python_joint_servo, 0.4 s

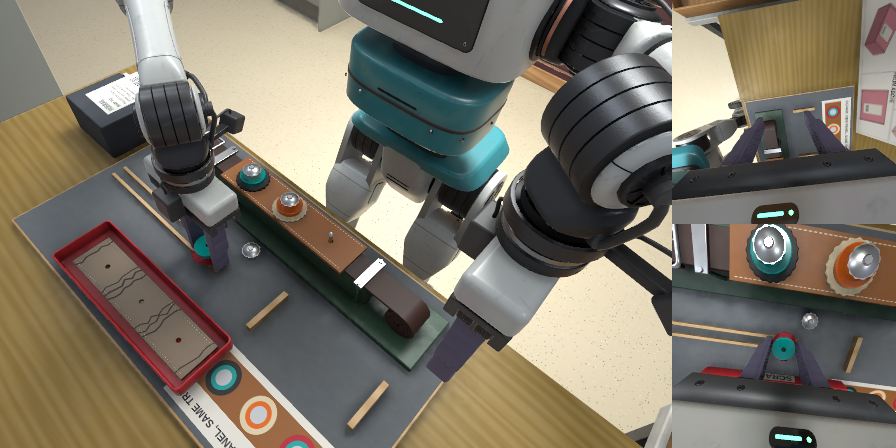R joints 94 15 -101 76 -84 82 -118, 518 -56 30, 0 0 -100, 3 100 -1, 43. L joints 103 54 -81 93 99 -108 -51, 469 309 202, 0 0 -100, 100 -3 0, 74. Torso joints 351. Base. Camera 703 304 602, -50 -35 -79, -65 76 7
right.servo_j([1.640, 0.264, -1.762, 1.333, -1.465, 1.424, -2.058])
right.gripper.move(0.043)
left.servo_j([1.798, 0.944, -1.422, 1.623, 1.731, -1.890, -0.888])
left.gripper.move(0.074)
torso.move(0.351)
base.move(0.000, 0.000, 0.000)

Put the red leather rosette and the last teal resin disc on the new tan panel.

right.gripper.move(0.039)
